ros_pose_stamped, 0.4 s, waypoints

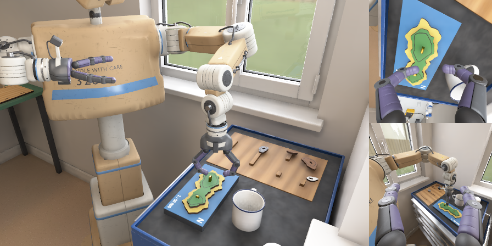R 280 -8 394, 12 99 -7, 99 -12 -8, 126, tips 0 -74 146, 0 74 147. L 450 246 78, 7 0 -100, 50 87 3, 43, tips 0 30 130, 0 -30 131. Base. Camera 1065 -91 649, -82 31 -49, 36 93 0
right_pose: {position: {x: 0.2795, y: -0.0083, z: 0.3935}, orientation: {x: -0.566, y: -0.463, z: -0.490, w: 0.474}}
right_gripper: {position: 0.1261}
right_thumb: {thumb_x: 0.0000, thumb_y: -0.0744, thumb_z: 0.1461}
right_index: {index_x: 0.0000, index_y: 0.0736, index_z: 0.1467}
left_pose: {position: {x: 0.4496, y: 0.2462, z: 0.0778}, orientation: {x: 0.257, y: 0.966, z: 0.008, w: 0.034}}
left_gripper: {position: 0.0431}
left_thumb: {thumb_x: 0.0000, thumb_y: 0.0302, thumb_z: 0.1304}
left_index: {index_x: 0.0000, index_y: -0.0296, index_z: 0.1306}
base: {forward: 0.0000, left: 0.0000, turn_left: 0.000}

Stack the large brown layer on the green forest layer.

right_pose: {position: {x: 0.2799, y: -0.0063, z: 0.3935}, orientation: {x: -0.567, y: -0.463, z: -0.490, w: 0.473}}
left_pose: {position: {x: 0.4508, y: 0.3248, z: 0.0822}, orientation: {x: -0.081, y: 0.993, z: -0.028, w: 0.084}}
left_gripper: {position: 0.0441}
left_thumb: {thumb_x: 0.0000, thumb_y: 0.0307, thumb_z: 0.1304}
left_index: {index_x: 0.0000, index_y: -0.0305, index_z: 0.1305}
base: {forward: 0.0001, left: 0.0001, turn_left: 0.000}
